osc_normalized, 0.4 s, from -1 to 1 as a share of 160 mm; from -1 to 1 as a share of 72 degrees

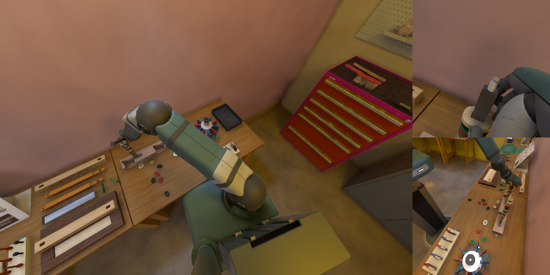R 577 470 228, -8 41 -91, 98 19 0, 13, tips 18 27 106, 18 65 108, 7 44 69. Base. Camera 6 150 978, 50 -18 -84, -33 -94 0

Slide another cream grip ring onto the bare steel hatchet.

[-0.002, -0.004, -0.060, 0.000, 0.000, 0.000, 0.78, 0.000, 0.000, 0.000, 0.000, 0.000, 0.000, 0.000, 0.000, 0.000, 0.000, 0.000, 0.000]
